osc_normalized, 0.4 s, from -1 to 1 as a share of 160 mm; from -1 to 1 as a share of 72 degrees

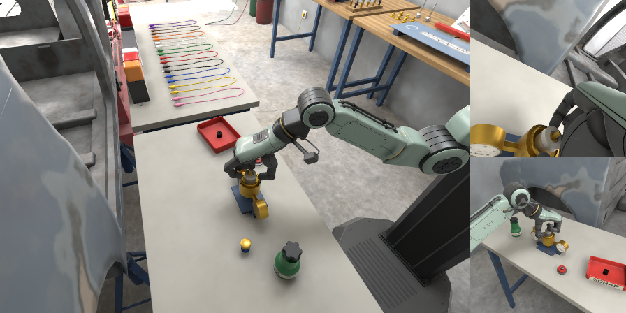R 661 -268 89, 3 -2 -100, 90 -44 4, 24, tips 23 26 129, 23 85 130, 8 53 80, -13 50 70. Camera 879 115 642, -28 -63 -73, -91 41 0

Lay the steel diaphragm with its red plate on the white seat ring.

[-0.001, 0.000, 0.127, 0.000, 0.000, 0.000, 0.55, -0.007, 0.000, -0.004, 0.001, -0.010, 0.001, 0.000, 0.000, 0.034, 0.000, -0.007, 0.033]
